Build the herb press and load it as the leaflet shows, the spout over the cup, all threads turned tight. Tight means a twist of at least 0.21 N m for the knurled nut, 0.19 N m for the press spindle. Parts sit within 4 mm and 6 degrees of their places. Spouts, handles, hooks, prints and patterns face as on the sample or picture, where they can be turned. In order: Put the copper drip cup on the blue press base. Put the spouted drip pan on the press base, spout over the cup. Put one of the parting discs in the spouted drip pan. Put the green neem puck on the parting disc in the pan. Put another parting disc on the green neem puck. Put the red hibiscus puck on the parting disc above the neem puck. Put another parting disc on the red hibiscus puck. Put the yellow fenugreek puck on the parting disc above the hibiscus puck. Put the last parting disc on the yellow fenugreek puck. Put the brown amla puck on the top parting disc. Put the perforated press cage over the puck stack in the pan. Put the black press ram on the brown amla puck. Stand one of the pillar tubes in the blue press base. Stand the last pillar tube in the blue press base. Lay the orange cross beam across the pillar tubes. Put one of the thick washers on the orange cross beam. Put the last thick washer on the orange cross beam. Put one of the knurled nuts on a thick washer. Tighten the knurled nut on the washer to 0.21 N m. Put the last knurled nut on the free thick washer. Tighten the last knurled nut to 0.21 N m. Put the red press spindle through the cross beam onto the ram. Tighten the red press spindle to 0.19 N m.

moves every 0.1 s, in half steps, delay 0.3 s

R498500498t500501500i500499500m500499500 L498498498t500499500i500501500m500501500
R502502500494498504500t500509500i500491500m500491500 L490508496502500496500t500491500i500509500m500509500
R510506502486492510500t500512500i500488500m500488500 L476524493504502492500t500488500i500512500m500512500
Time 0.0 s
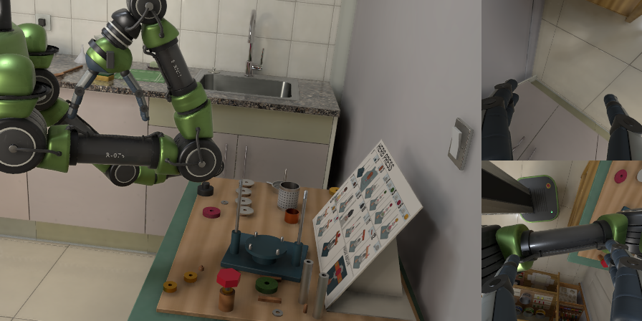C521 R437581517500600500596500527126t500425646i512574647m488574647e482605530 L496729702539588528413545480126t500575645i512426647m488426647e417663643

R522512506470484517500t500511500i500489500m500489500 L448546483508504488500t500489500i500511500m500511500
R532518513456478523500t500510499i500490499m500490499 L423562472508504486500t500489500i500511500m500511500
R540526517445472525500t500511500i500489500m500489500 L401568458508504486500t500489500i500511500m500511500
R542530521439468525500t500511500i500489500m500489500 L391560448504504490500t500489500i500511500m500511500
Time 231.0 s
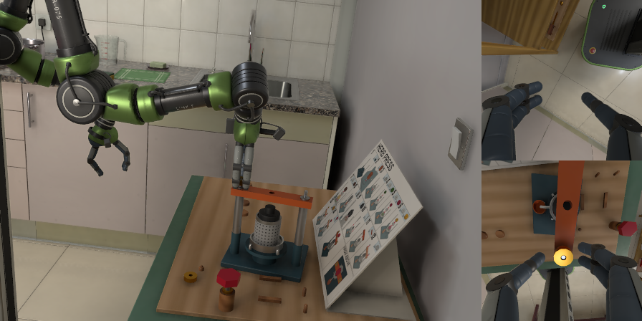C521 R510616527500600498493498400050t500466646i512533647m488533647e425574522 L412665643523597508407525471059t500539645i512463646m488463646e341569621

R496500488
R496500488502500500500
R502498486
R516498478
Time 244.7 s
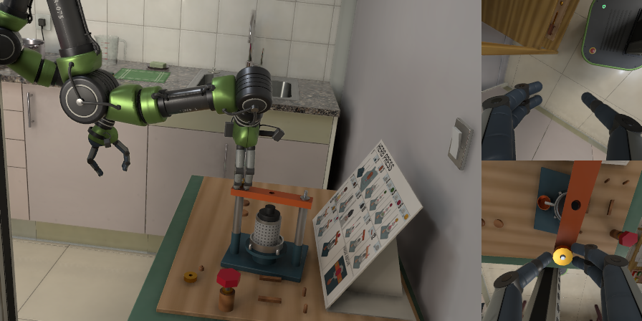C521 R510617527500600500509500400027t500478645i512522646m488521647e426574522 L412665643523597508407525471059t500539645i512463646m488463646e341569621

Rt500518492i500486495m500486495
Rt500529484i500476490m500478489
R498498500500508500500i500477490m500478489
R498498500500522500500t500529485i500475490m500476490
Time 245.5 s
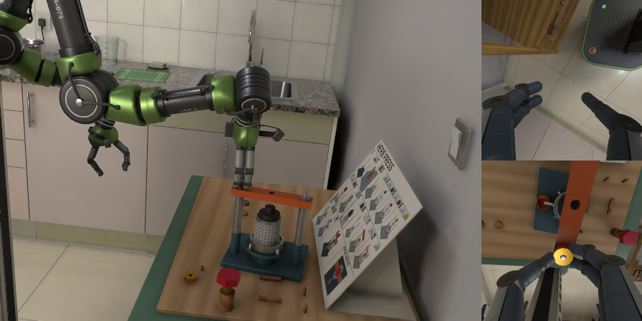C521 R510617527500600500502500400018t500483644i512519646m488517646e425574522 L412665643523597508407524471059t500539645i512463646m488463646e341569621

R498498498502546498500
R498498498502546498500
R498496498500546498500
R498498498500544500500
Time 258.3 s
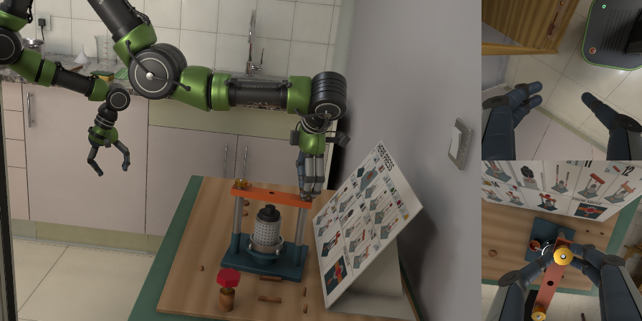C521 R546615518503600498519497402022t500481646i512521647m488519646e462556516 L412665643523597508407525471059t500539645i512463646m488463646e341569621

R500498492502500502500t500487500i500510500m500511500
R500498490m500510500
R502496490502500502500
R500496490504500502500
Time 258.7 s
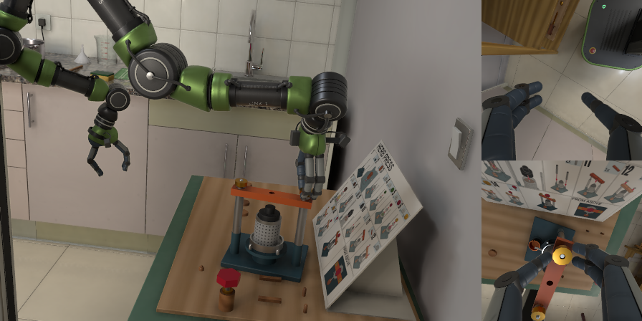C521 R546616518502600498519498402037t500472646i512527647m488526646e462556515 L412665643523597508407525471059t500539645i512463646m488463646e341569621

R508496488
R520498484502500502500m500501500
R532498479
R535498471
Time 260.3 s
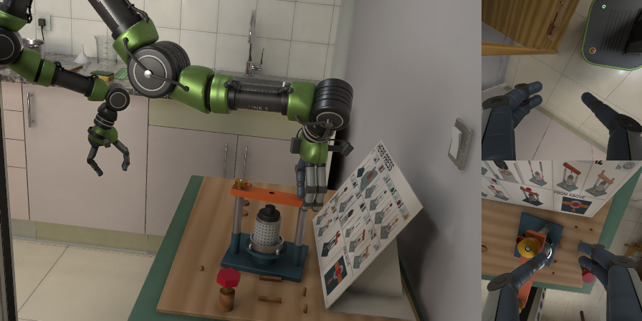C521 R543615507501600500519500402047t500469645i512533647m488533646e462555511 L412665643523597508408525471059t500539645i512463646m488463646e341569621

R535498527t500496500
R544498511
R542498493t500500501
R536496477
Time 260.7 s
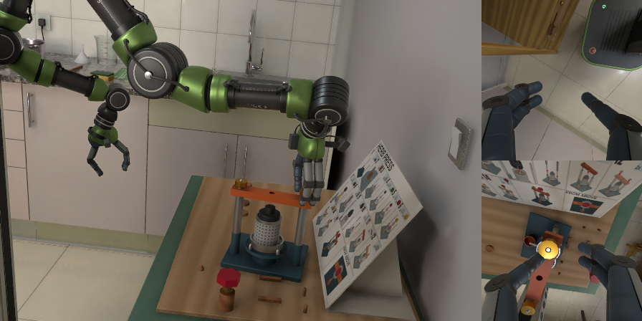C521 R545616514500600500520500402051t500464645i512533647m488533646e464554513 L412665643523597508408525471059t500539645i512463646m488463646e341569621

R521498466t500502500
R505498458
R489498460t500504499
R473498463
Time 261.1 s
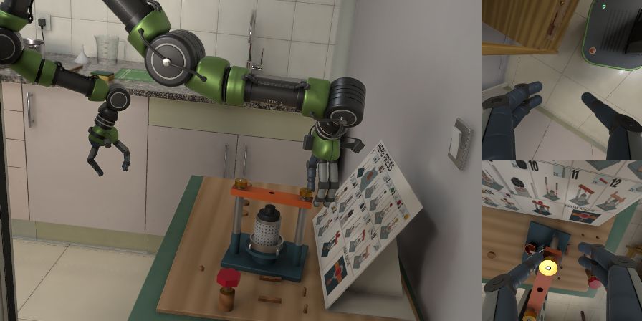C521 R552616511500600500519500402053t500463646i512533647m488533646e472547511 L412665643523597508407524471059t500539645i512463646m488463646e341569621

R457498475t500504500
R448498491
R448498509t500499500
R457500525t500497500
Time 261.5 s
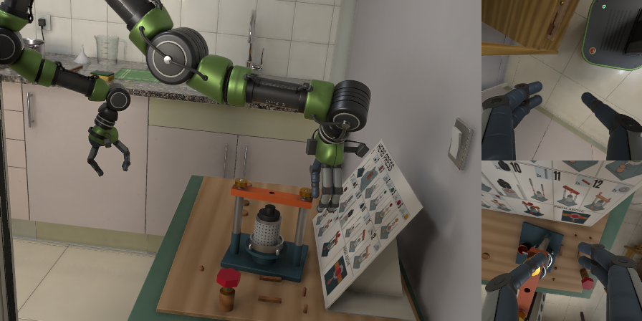C521 R550616505501600500519500402047t500468645i512533647m488533646e469548508 L412665643523597508407524471059t500539645i512463646m488463646e341569621

R471500537
R489500544t500496500
R507498544t500497501
R523498536t500496501
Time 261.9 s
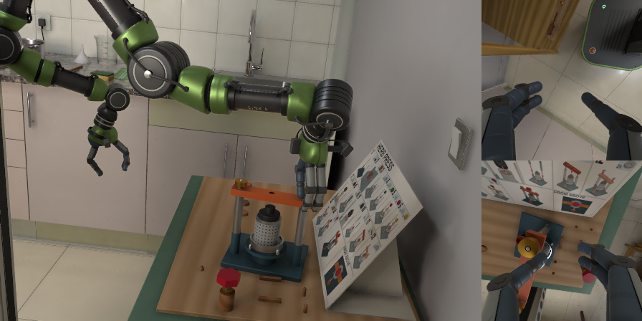C521 R543616507501600500519500402047t500468645i512533647m488533646e462555511 L412665643523597508408525471059t500539645i512463646m488463646e341569621

R535498527
R544498509
R542498493
R536498477t500502500
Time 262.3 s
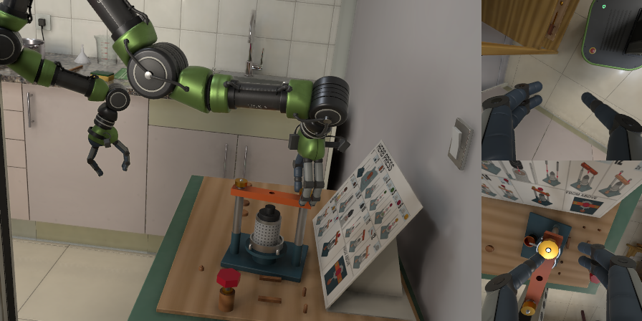C521 R545616514500600500519500402052t500464646i512533647m488533646e464554513 L412665643523597508408525471059t500539645i512463646m488463646e341569621

R521498466
R505498460t500503499
R489498458t500504499
R473498463
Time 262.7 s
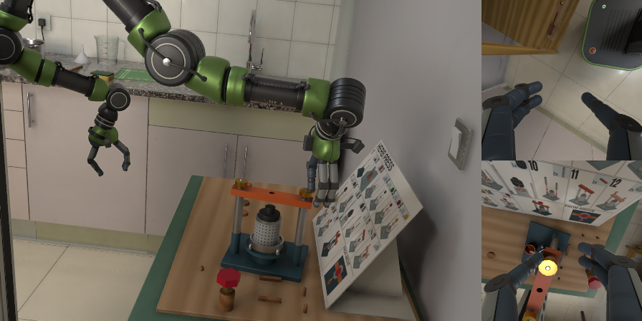C521 R553616511500600500519500402053t500463646i512533647m488533646e472547511 L412665643523597508407524471059t500539645i512463646m488463646e341569621

R457498475t500503500
R448498491
R450498509
R457500525t500498500
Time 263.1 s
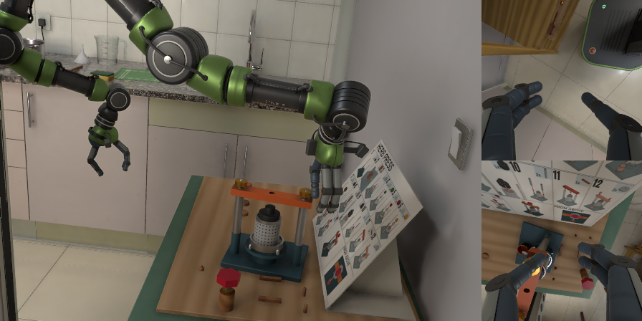C521 R550616505501600500519500402048t500468645i512533647m488533646e470548508 L412665643523597508407524471059t500539645i512463646m488463646e341569621

R471500537t500497500
R489500546t500496500
R507498544
R523498538t500496501
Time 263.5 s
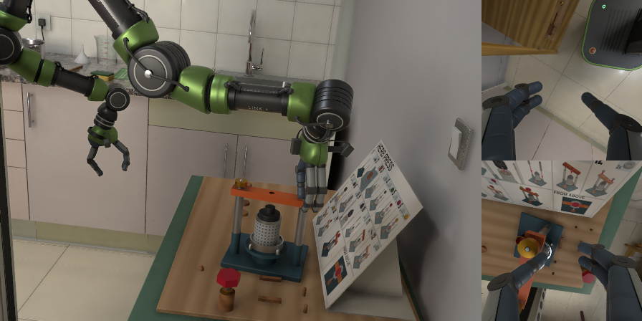C521 R543616507501600500519500402047t500468645i512533647m488533646e462555511 L412665643523597508408525471059t500539645i512463646m488463646e341569621

R527498531
R520498520
R506498512
Rt500501500
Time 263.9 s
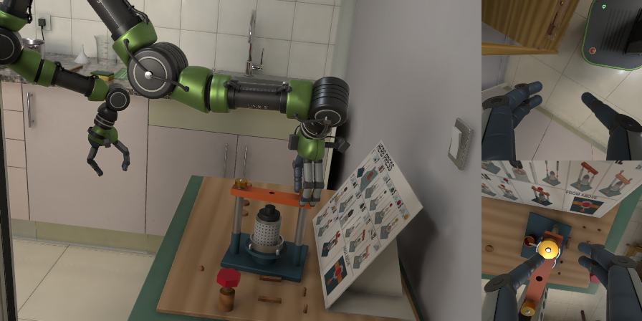C521 R545616514500600500520500402052t500464646i512533647m488533646e464554513 L412665643523597508408525471059t500539645i512463646m488463646e341569621

R496496504
Rt500502499
R498498502
Rt500501500
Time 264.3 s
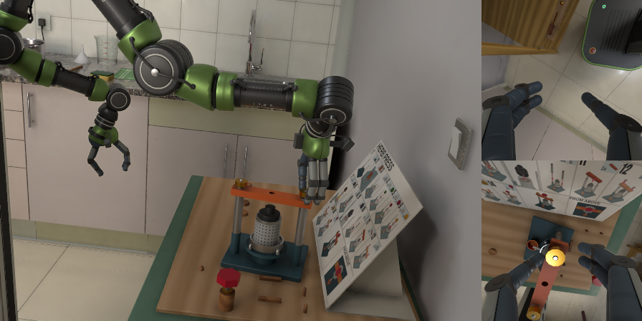C521 R546616516500600500519500402051t500464646i512533647m488533646e464554514 L412665643523597508407525471059t500539645i512463646m488463646e341569621

R506498496
R520498490
R532498481
R533498473
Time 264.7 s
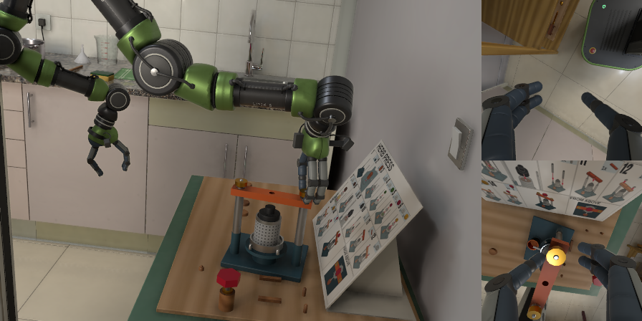C521 R547616516500600500519500402050t500466645i512533647m488533646e465554514 L412665643523597508408525471059t500539645i512463646m488463646e341569621

R523498464
R509498458
R491498458t500503499
R473498461
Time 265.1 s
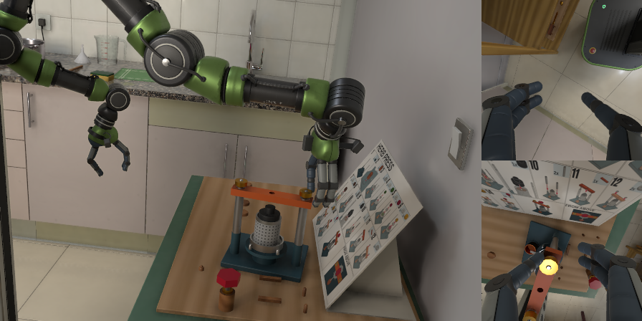C521 R552616512500600500519500402052t500464646i512533647m488533646e472547511 L412665643523597508408525471059t500539645i512463646m488463646e341569621

R457498475
R448498491
R450498511
R457500527t500498501
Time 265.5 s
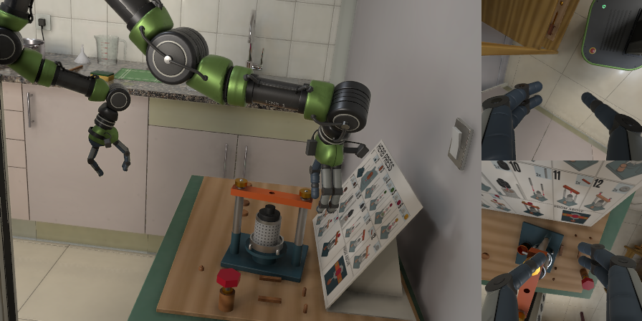C521 R550616505501600500519500402048t500468645i512533647m488533646e470548508 L412665643523597508407524471059t500539645i512463646m488463646e341569621

R473500537
R489500544t500496501
R507500544
R523498538
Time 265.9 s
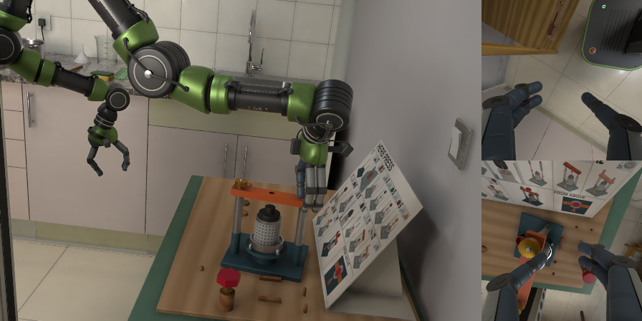C521 R543616507501600500519500402047t500469645i512533647m488533646e462555511 L412665643523597508408525471059t500539645i512463646m488463646e341569621

R537498527500500500500t500497500
R544496509t500498500
R542498493
R534498477t500501500
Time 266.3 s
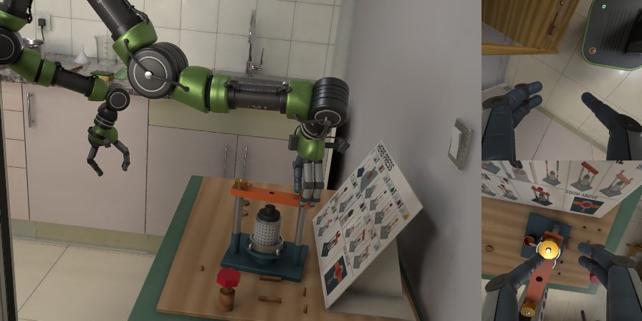C521 R545616514500600500520500402051t500464646i512533647m488533646e464554513 L412665643523597508408525471059t500539645i512463646m488463646e341569621

R521498466t500502500
R505498460t500503500
R489498460t500504500
R473498463
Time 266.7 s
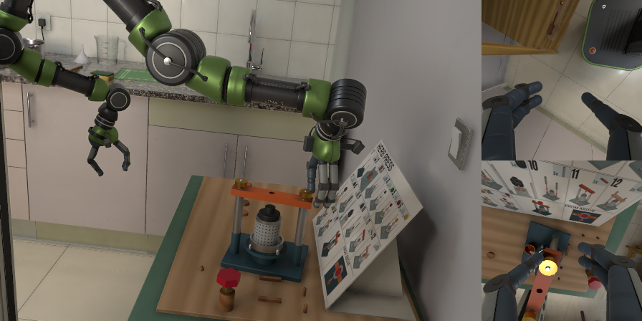C521 R553616511500600500519500402053t500463646i512533647m488533646e472546511 L412665643523597508407524471059t500539645i512463646m488463646e341569621

R457498475
R446498491t500501500
R448498509
R457500527t500498500
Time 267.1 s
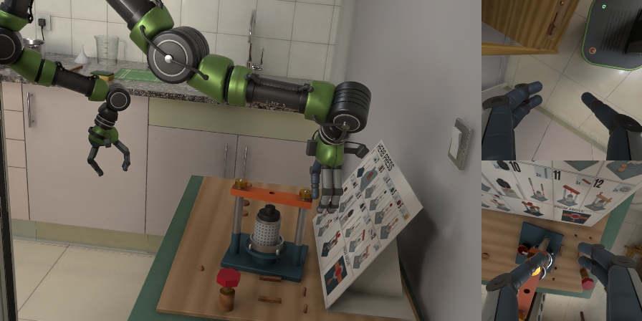C521 R550616505500600500519500402048t500468645i512533647m488533646e470548508 L412665643523597508407524471059t500539645i512463646m488463646e341569621

R473500537t500497500
R491500546
R507498544t500496500
R523498538t500496500
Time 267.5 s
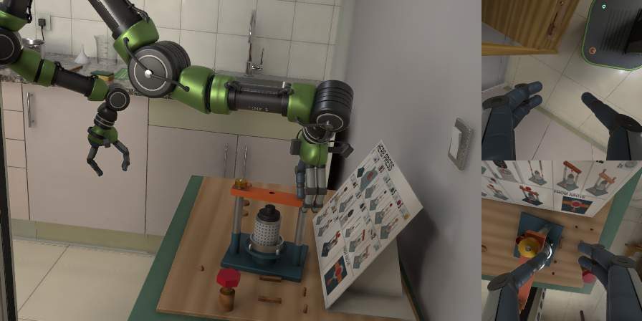C521 R543616507500600500519500402047t500469645i512533647m488533646e462555511 L412665643523597508408525471059t500539645i512463646m488463646e341569621

R531498531
R527498527t500498500
R516498518
R498498508t500501500
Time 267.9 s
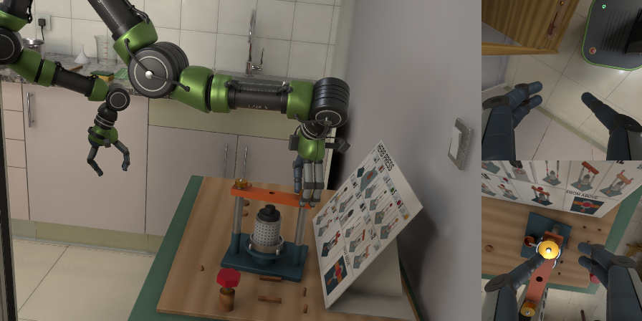C521 R545616514500600500520500402051t500464645i512533647m488533646e464554513 L412665643523597508408525471059t500539645i512463646m488463646e341569621

R488498498t500502500
hold
hold
hold
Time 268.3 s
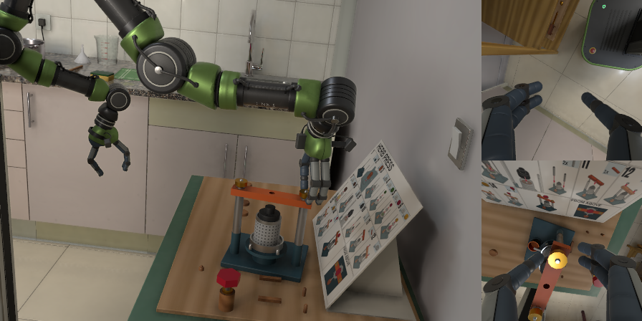C521 R547617516500600500519500402051t500465645i512533647m488533646e465553514 L412665643523597508407524471059t500539645i512463646m488463646e341569621

hold
R498498506498492500500t500503500i500496499m500497500
R498498510498482500500t500505500i500494499m500495500
R496498514500476500500
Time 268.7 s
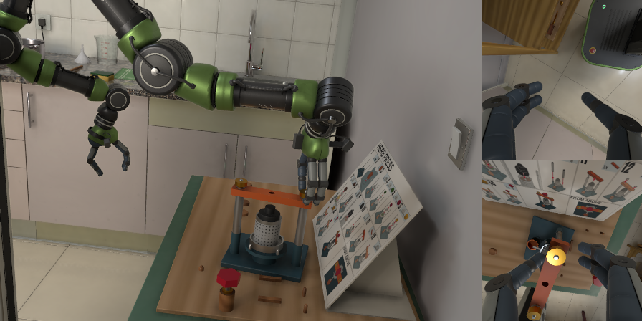C521 R546616516500600500519500402050t500466645i512533647m488533646e465554514 L412665643523597508408525471059t500539645i512463646m488463646e341569621

R494500514500476500500t500508500i500492500m500492500
R494500510500484500500t500512500i500489500m500488500
Rt500512500i500489500m500488500
Rt500504499i500497499m500497499
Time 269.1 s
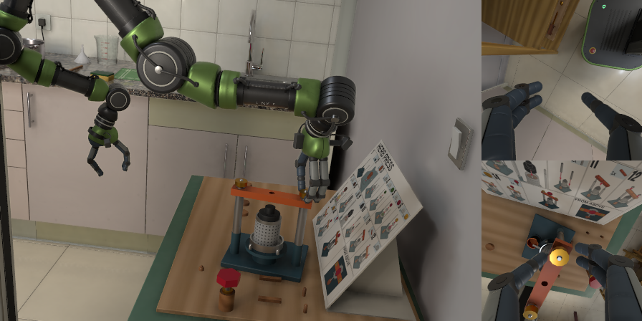C521 R546617518500600500531500405039t500471645i512527646m488528646e466552515 L412665643523597508407525471059t500539645i512463646m488463646e341569621

Rt500513495i500490497m500490497
Rt500523489i500483493m500483493
R498498500500504500500t500529485i500478491m500477491
R498496500500524500500t500528485i500478491m500477490
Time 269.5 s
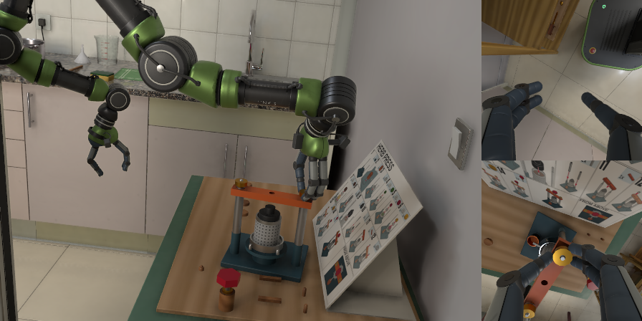C521 R546617518500600500534500406022t500480645i512518646m488519646e467552515 L412665643523597508407525471059t500539645i512463646m488463646e341569621

R498496500500546500500t500529484i500477490m500476489
R498496500500564500500t500529485
R498496500500572500500
R498496500500574498500m500475489
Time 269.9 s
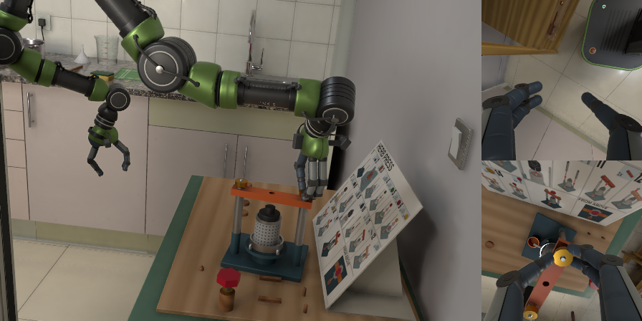C521 R546617518500600500527500404018t500482644i512516645m488518646e466553515 L412665643523597508407524471059t500539645i512463646m488463646e341569621

R498496500500572498500
R498496500500572498500
R498496502502572498500
R498496502500574498500
